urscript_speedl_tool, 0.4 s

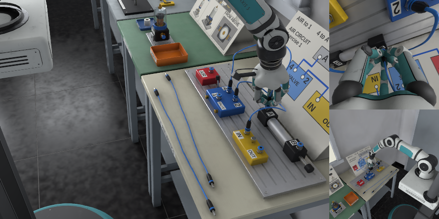R 327 681 873, 19 97 14, 81 -23 54, 6, tips 0 -12 143, 10 -3 142, 6 8 143, -6 9 143, -11 -3 143. Base. Camera 771, 0 64 77, 100 0 0

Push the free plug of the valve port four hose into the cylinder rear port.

speedl(in_tool([0.000, 0.004, -0.013, 0.00, 0.00, 0.00]), a=5)
rq_move(222)
set_thumb([0.000, -0.015, 0.015])
set_index([0.017, -0.004, 0.023])
set_middle([0.013, 0.013, 0.023])
set_ring([-0.012, 0.014, 0.024])
set_little([-0.018, -0.006, 0.024])
set_base([0.000, 0.000, 0.000])
